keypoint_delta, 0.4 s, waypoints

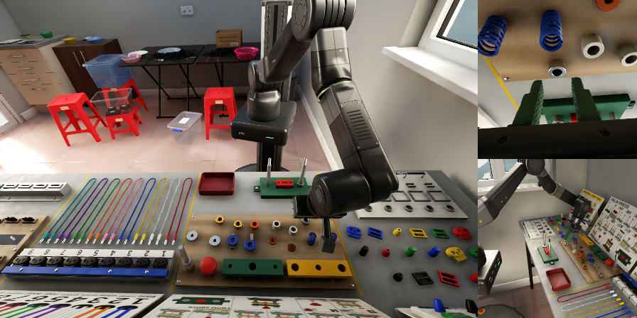R 169 504 350, 1 91 42, -100 0 3, 32. Base. Camera 1318, -3 64 76, 100 5 0

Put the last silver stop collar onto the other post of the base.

R499525499501500501501500501 B500500500
